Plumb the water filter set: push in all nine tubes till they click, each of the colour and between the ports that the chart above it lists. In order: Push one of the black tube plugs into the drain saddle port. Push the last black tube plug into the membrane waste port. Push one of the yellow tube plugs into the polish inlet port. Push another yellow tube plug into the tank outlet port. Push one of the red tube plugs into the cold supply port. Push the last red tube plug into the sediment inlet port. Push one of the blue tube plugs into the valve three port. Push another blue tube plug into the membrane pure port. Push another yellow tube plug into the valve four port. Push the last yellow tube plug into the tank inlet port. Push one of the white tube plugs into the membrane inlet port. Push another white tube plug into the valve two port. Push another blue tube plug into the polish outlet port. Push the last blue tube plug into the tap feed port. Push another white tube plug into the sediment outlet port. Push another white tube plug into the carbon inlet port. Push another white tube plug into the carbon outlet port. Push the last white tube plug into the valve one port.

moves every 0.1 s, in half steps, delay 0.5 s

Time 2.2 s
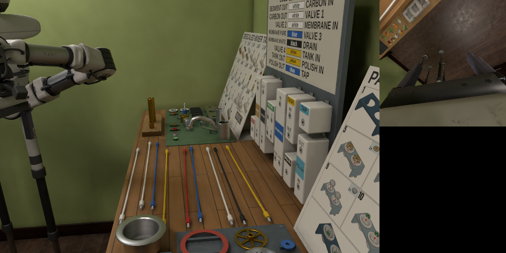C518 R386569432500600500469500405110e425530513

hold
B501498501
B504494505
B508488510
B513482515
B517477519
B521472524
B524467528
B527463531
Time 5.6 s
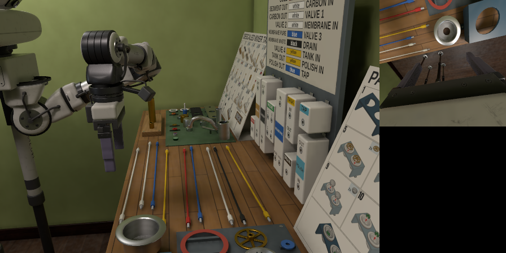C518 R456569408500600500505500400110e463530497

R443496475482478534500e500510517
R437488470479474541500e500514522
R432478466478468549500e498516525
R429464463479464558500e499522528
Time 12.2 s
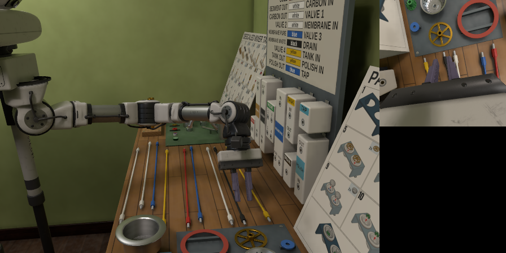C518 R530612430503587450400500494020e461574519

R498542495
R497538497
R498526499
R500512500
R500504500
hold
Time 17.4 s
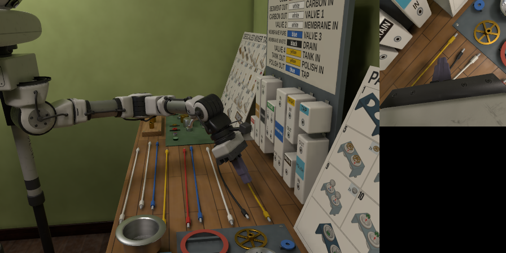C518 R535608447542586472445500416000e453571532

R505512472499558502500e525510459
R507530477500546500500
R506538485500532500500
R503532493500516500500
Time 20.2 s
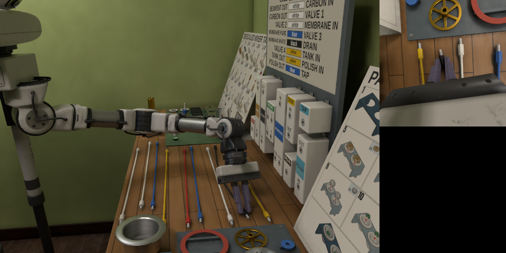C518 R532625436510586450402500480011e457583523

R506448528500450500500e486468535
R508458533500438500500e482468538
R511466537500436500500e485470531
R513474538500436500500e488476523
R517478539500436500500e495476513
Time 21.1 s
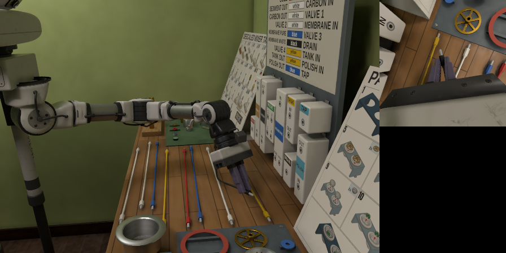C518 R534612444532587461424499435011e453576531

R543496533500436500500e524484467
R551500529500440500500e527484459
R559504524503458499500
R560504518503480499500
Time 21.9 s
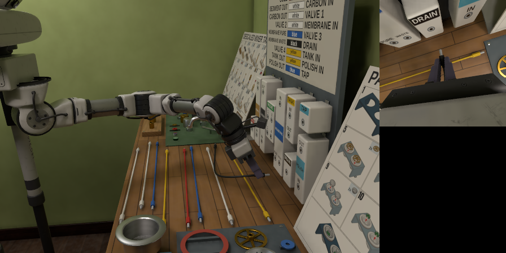C518 R548609458550587500501499400011e457568527

R500500500
R498500499498498499500
hold
R500500500
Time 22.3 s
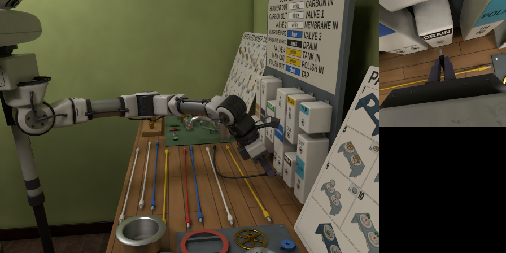C518 R555609460550587503506500400011e461567521

hold
hold
R508496497
R513494494
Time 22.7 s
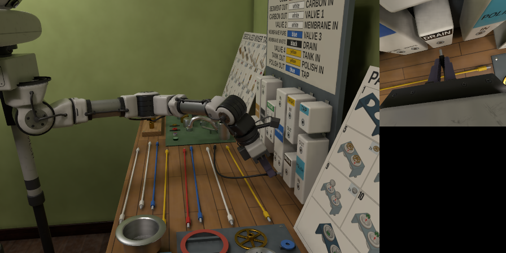C518 R555609460550586503507499400011e461567521

R517494494
R516496498
R520498499
R521498502
R514500502
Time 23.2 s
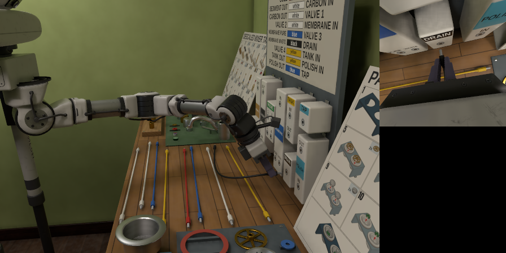C518 R556609459550586503507499400011e461568520

hold
hold
hold
R511500500
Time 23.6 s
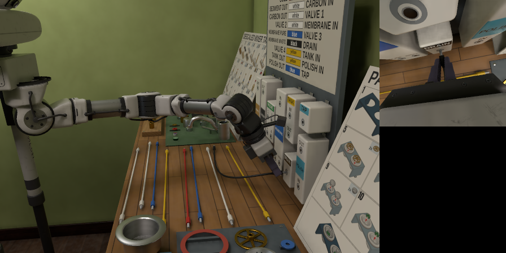C518 R560608459550587503507499400011e462567517

R519500501
R523500503
R525502502
R521502502
hold
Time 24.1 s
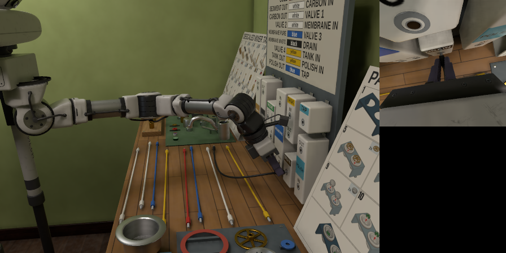C518 R561608459550587503507499400011e463567516

hold
R506502500e496494509
R496502500
hold
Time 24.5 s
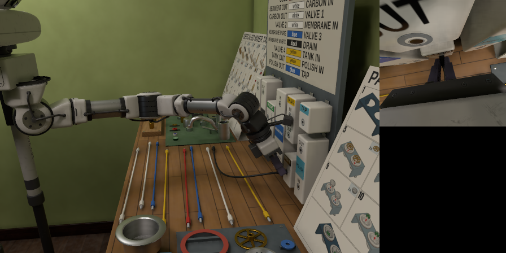C518 R563608459548588503507500400011e464567514

hold
R496500498
hold
R496500500501500503510
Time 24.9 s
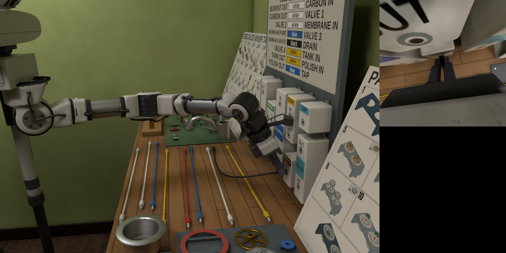C518 R563608459549587503507500400011e464566514

R496500500501500503509
hold
R498500499500500500500
R496498500
R481488503
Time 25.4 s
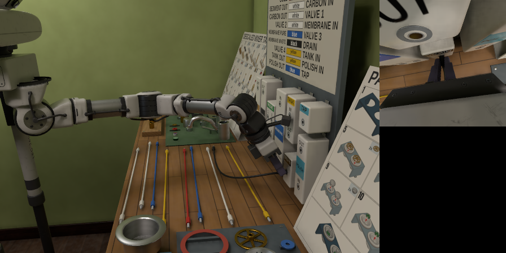C518 R563608459551586503507499400011e463566515

R463476511500498500500
R440468536500490500500
R424472564500480500500e458486576
R423482594499466502500e453488578
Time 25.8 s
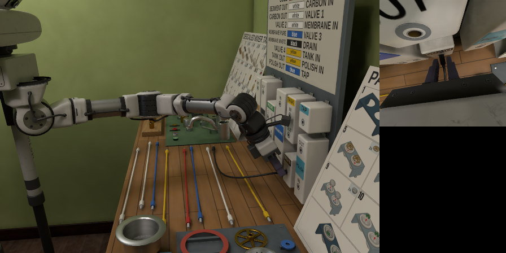C518 R562608459550587503506500400020e463566515

R431494612499452502500
R440502620499442502500
R447506625501436503500e462502547
R453506626501434503500e464494541
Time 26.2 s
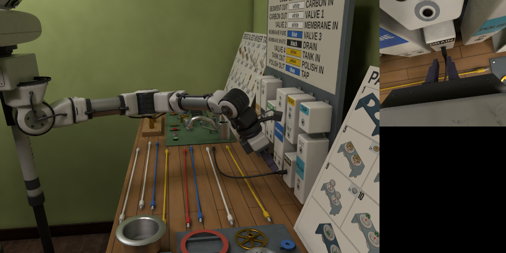C518 R555604462550586504509500400020e460565522

R458504625501434503500e469496533
R460504624499434502500e470500531
R460502624499434502500e472502527
R462504627501436503500e471482529
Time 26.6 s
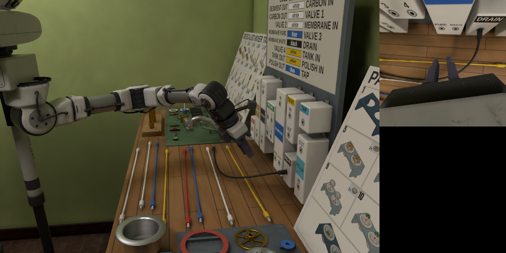C518 R541602483547586519538499408020e451564536

R463504628502438501500
R464514630502440501500
R467522623500446500500
R475536598500460500500
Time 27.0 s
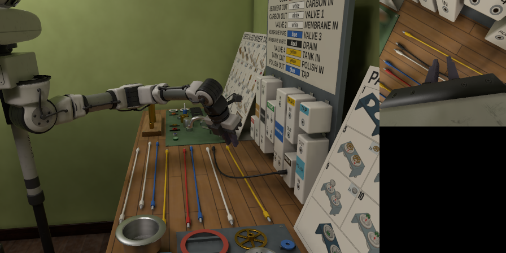C518 R532602508533587537575499434020e444564544

R481544568500474500500
R490536535
R497522514502496501500e495454507
hold
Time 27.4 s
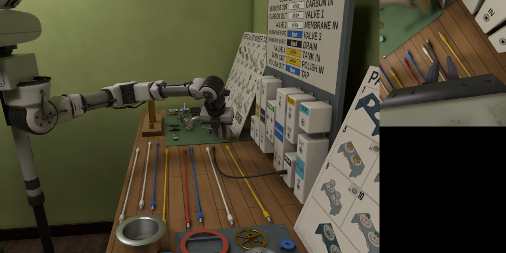C518 R524604535513587548596500473020e437563550

hold
hold
hold
hold
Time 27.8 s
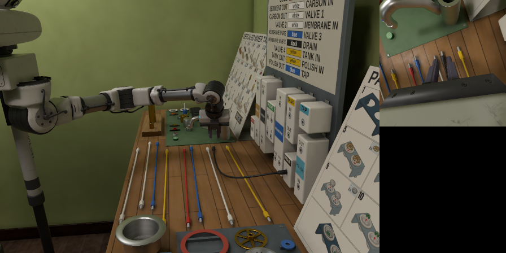C518 R520611550502587549600500494020e434568552

hold
R499516502500500500497
R500534506
R499552508
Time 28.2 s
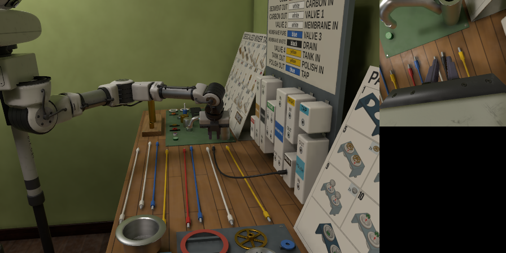C518 R520612550502587550600501495020e434561552

R498556506
R497550501e497518501
R500534500e500508500
R500516500e498508499
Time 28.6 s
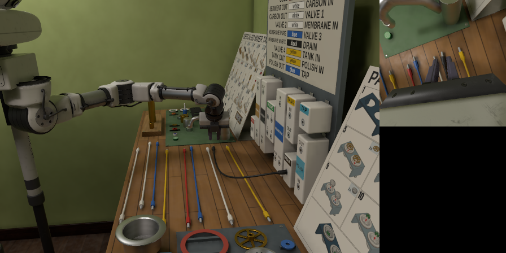C518 R520614550502587549600501494020e434562552

Re498508499
hold
R500506500498500499483
hold
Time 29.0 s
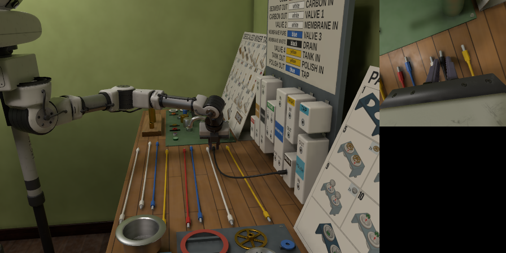C518 R520625551502587550600501495017e433567553

hold
R500506500499500502500
hold
hold
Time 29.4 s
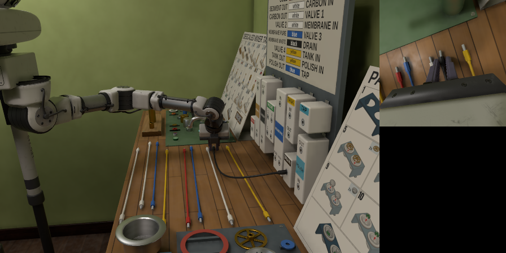C518 R520625551502587550600500495016e433568552

hold
hold
R504490491500502500500
R507472477500508500500
